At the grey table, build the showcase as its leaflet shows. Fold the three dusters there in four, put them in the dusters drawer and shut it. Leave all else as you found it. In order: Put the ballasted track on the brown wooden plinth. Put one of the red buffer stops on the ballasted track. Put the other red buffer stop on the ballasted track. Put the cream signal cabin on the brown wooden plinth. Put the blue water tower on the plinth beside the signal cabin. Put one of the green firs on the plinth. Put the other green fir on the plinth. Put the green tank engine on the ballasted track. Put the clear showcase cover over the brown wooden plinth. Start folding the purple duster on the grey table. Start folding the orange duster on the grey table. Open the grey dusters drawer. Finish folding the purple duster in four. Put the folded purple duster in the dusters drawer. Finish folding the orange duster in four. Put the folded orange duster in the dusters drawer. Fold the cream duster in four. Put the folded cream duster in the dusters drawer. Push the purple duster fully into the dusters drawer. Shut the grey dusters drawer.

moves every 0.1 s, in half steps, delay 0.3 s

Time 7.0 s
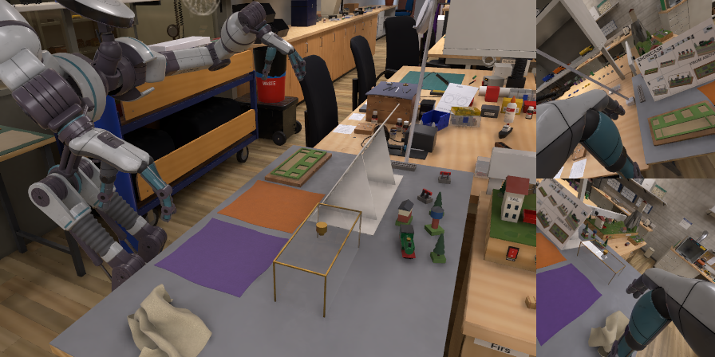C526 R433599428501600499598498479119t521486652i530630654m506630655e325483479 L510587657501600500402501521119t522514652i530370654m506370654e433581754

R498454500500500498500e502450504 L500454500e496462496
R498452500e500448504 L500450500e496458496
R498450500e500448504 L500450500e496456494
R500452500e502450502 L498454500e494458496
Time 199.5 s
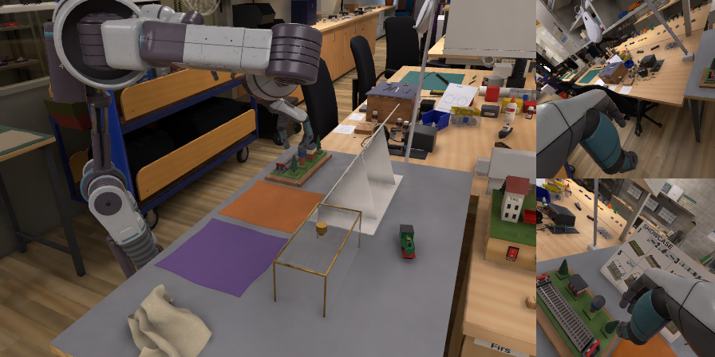C526 R519631584500600500599500483028t521534654i534582654m509582655e514541481 L447598712500600500410500455035t521480653i521404655m509446593e310536724

R490482469500482500500i500500501
R487480461500476500500t500499500i500501500
R490480453502470500500t500498500m500501500
R492480449502468502500t500499500
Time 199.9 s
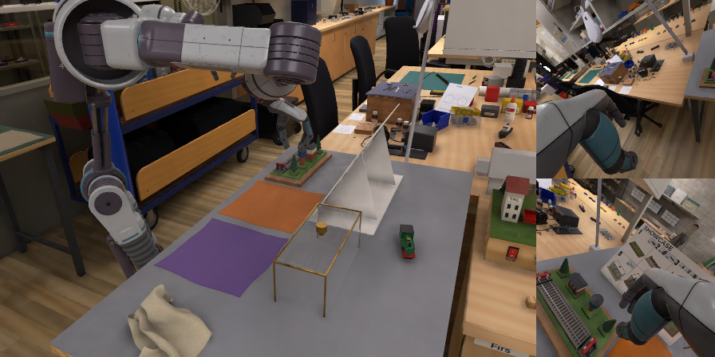C526 R518629580500600500600500490028t521534654i534582655m509583655e512539476 L447598712500600500410500455035t521480653i521404655m509446593e310536724

R494484443500468502500t500497500i500503500m500503500e449480402
R498486442500468500500t500499500i500501500m500501500e441482401
R501488440502468500500t500497500i500503500m500503500e432490396
R501490438502468502500t500499500i500501500m499500500e426496398
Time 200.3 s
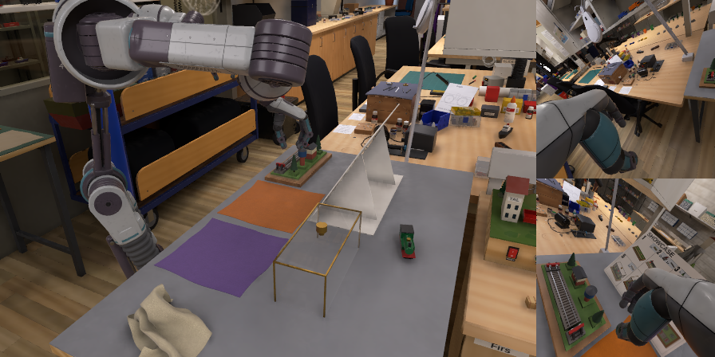C526 R516625570500600500599500512031t521532654i534583655m510584655e504536457 L447598712500600500410500455035t521480653i521404655m509446593e310536724

R501492438500468502500t500496500i500504500m500504500e423500404
R503490438500468500500t500499500i500501500m500501500e419502411
R503490438502468500500t500496500i500503500m500504500
R501492438502468500500t500499500i500501500m500501500
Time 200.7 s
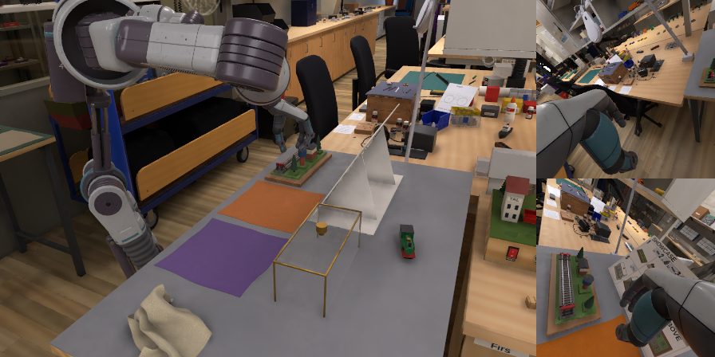C526 R516623556500600500593500538037t521529654i534587655m509587655e489534437 L447598712500600500410500455035t521480653i521404655m509446593e310536724

R503490440502468500500t500496500i500504500m500504500
R503490438500468500500t501500500i500501500m500500499
R503490436500468502500t501496500i500503500m500503500
R505490432500468502500t500499500i499500500m500501500
